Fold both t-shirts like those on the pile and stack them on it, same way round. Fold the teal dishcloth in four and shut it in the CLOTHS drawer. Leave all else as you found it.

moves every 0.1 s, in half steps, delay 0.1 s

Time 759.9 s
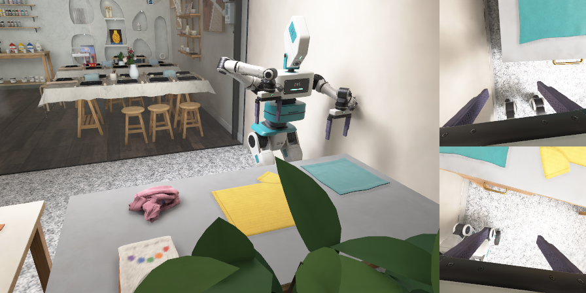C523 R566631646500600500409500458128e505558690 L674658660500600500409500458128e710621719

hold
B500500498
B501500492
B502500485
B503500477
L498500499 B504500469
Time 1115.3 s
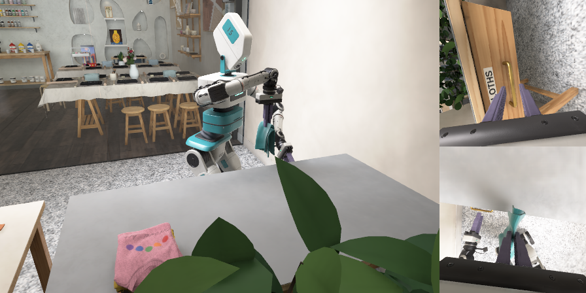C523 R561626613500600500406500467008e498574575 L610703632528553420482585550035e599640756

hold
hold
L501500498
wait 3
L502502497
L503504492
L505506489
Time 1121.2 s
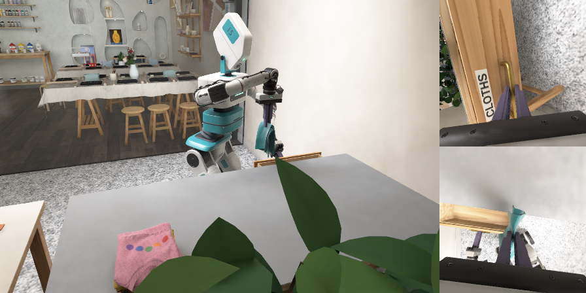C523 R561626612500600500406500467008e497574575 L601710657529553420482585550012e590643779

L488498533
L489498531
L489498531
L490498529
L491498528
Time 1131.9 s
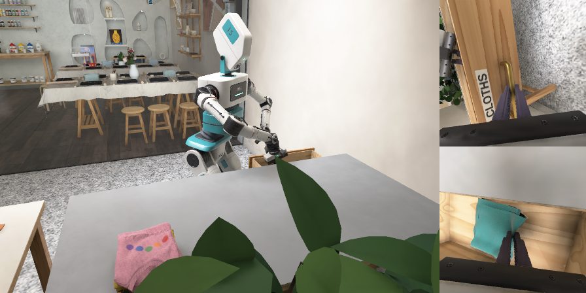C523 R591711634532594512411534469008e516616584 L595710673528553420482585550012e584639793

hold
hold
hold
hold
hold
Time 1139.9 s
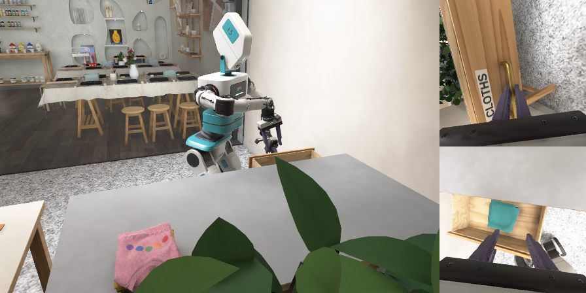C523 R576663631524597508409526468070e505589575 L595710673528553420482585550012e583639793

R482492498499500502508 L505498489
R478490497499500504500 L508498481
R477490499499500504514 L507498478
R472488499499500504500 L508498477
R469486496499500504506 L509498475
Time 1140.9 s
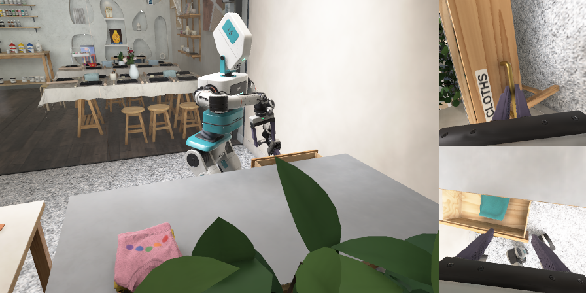C523 R562657630518598506407519467099e497585573 L599710664528554420482584550012e588642785

R462484496498500506507 L512498467
R463484497498498506500 L512498467
R464486496498500506506 L513498466
R466486497498500506500 L513498466
R468486498498500506505 L513498466
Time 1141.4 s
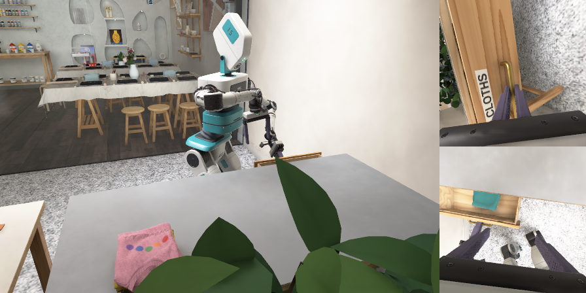C523 R552652629513599505407514467119e491583572 L602710655528554420482584550012e591643777

R472488499 L513498466
R473490497498500503504 L513498466e512502467
R478490497498500503500 L513498466e510500466
R483490501499500504500 L513498466e508502467
R488496500 L513498466
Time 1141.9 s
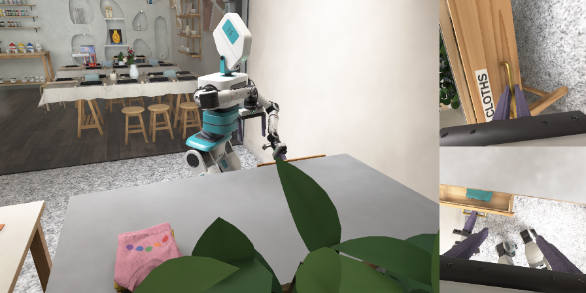C523 R544649629509600503406510467128e487581571 L605710646528554420482584550012e594644768

L512498467
R500500500 L513498470
L513498470
L513498470
L513498470
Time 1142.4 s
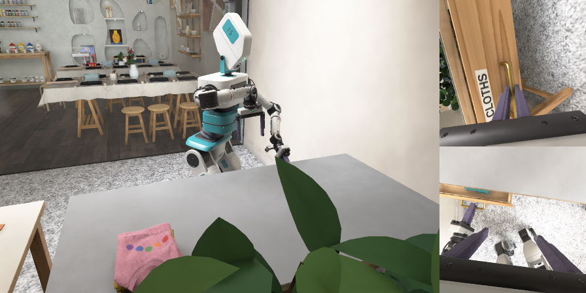C523 R542648629508600503406509467128e487581571 L608710637528554420482584550012e596644760

L511498472
L510498473
L511498476
L510498478
L509498479
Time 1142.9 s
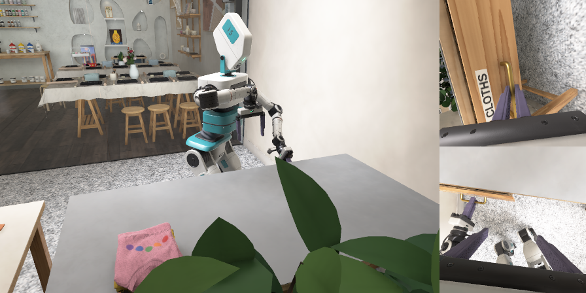C523 R543648629508600503406509467128e487581571 L611710629528553420482584550012e597644751

L508498481
L508498481
L508498484
L507498486
L507498486
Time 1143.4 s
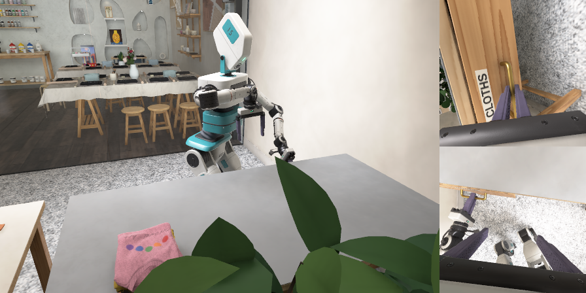C523 R543648629508600503406509467128e487581571 L612710624528553420482585550012e597644747

L507498486
L506498487
L505498489
L505498492
hold
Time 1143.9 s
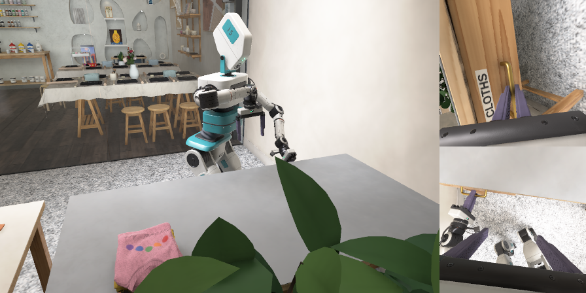C523 R543648629508600503406509467128e487581571 L613710621528553420482585550012e597643744

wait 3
R502502497
hold
hold
R500500500
hold
L505498492498498499510
L504498493
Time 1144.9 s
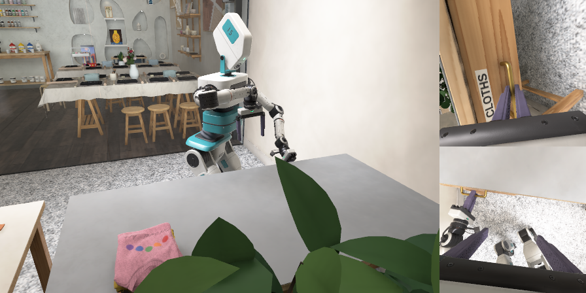C523 R543648629508600503406509467128e487581571 L613710621528553420482584550012e597643744

L504498493500500500521
L503498495
L502498497498500499522
hold
L498500503
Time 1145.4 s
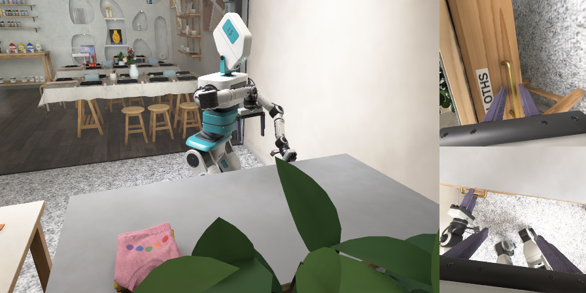C523 R543648628508600503406509467128e487581571 L614709621528553420482585550034e596644744

L495496511
L491492521
L490486527
L490482529
L488480533
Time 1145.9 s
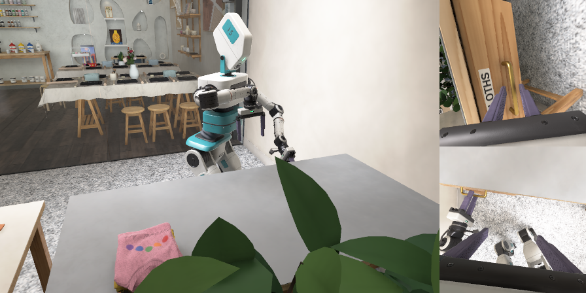C523 R543648628508600503406509467128e487581571 L612707625528553420482585550034e597643748

L487478534500500500516
L487474537
L486472539500500500534
L486470539
L485470541500500500540
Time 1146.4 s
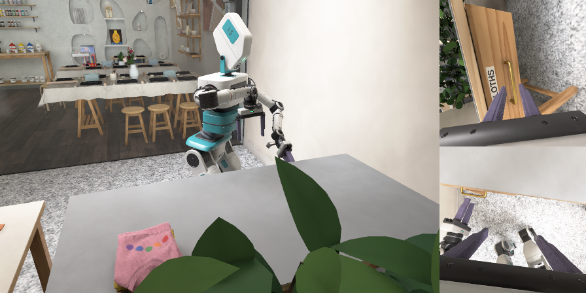C523 R543648628508600503406509467128e487581571 L608700636528553420482585550048e600639762

L485468541500500500526
L486468539500500500522
L487468537
L489468536500500500512
L488468533e505472532
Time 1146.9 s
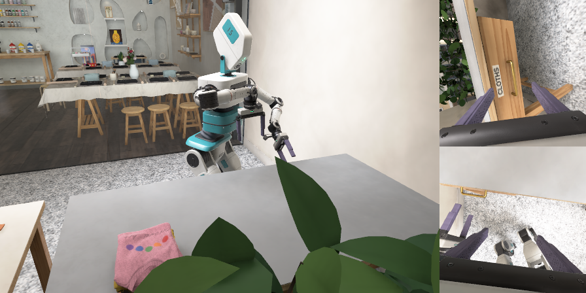C523 R543648628508600503406509467128e487581571 L605691646529553420482585550099e600634771

L489470531500500500509
L489472528
L491476525500500500508
L493480522
L493482517
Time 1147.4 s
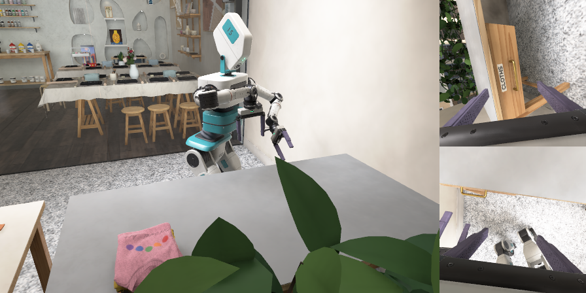C523 R543648628508600503406509467128e487581571 L602683656529553420482585550128e600627780

L496490509
hold
hold
hold
hold
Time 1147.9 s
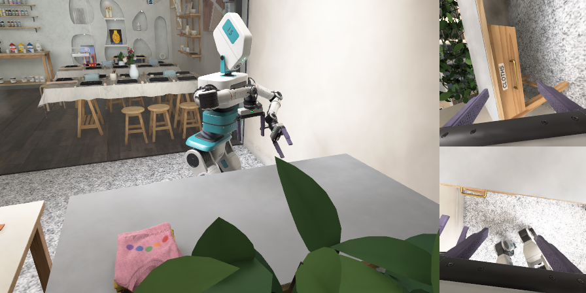C523 R543648628508600503406509467128e487581571 L601681657529553420482585550128e600626782

hold
hold
hold
hold
hold
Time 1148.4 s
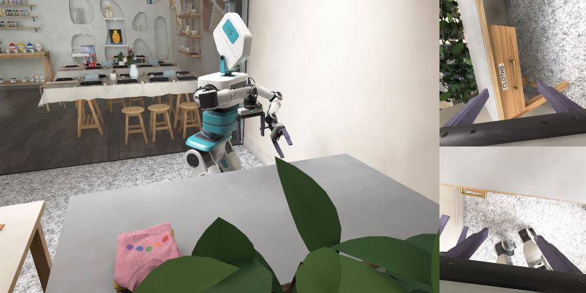C523 R543648628508600503406509467128e487581571 L601681657529553420482585550128e600626782

done
